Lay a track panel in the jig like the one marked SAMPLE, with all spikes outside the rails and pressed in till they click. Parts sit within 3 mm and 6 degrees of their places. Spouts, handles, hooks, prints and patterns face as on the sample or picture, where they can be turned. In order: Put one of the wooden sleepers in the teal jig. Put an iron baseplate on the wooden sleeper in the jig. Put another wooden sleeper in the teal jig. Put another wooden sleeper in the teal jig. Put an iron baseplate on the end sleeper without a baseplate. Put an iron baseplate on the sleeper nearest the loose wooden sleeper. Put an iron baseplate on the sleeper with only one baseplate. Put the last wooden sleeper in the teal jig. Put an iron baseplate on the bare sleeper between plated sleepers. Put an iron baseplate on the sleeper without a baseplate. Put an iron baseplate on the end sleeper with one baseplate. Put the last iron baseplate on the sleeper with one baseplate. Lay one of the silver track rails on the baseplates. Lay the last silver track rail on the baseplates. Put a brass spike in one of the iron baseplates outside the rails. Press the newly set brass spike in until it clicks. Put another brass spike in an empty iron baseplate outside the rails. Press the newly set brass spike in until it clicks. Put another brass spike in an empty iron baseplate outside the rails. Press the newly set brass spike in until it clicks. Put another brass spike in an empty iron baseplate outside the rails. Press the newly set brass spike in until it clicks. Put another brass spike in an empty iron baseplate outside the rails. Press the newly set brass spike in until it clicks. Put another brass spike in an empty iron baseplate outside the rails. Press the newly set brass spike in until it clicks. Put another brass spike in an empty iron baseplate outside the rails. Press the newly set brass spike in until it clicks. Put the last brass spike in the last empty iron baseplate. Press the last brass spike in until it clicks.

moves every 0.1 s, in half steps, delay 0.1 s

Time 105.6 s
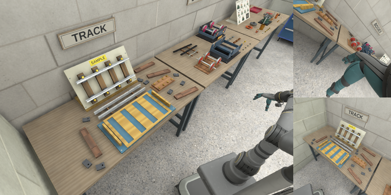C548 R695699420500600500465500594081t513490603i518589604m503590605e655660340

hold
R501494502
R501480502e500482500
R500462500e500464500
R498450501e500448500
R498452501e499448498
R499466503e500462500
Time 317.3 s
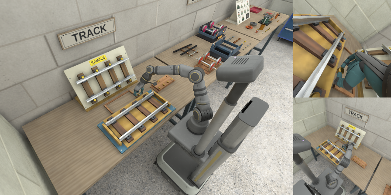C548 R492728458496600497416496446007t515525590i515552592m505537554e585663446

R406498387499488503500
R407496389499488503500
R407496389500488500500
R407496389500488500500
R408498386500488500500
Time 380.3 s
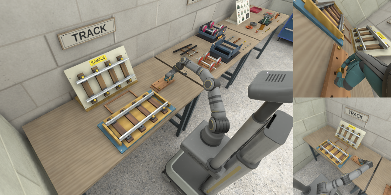C548 R556733511491599510406495467007t515525590i515552592m506536555e616683447

R455446402500488500500
R447462383499486498500
R442476374500486500500
R440486371499484498500
R439494369500484500500
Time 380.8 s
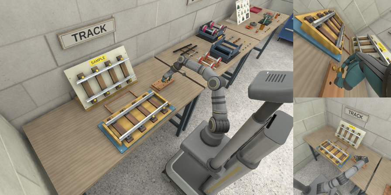C548 R547722492490599510409495460007t515525590i515552592m506537554e617670436

R439496369498486501500
R439498369498486501500
R439500369497486499500
R439500369499486498500
R439500369500486500500
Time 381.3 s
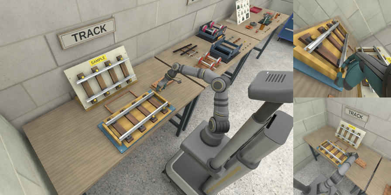C548 R533722463490599508414495450007t515525590i515552592m506537554e615660422

R439500369500486500500
R439498369498486501500
R439498369498486501500
R440498371498486501500
R439500369500486500500
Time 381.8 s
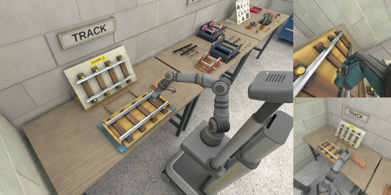C548 R521722439489599507418495443007t515525590i515552592m506537554e612657416

R440502371500486500500
R440504371500488500500
R441508373498488501500
R446514381498488501500
R452520396499488503500
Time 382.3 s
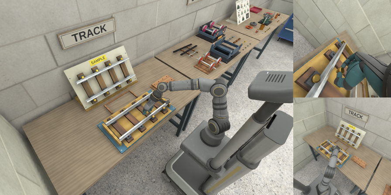C548 R508723409489599506424495435007t515525590i515552592m506537554e604658412

R464526422
R477530451501494502500
R488528475500496500500
hold
hold
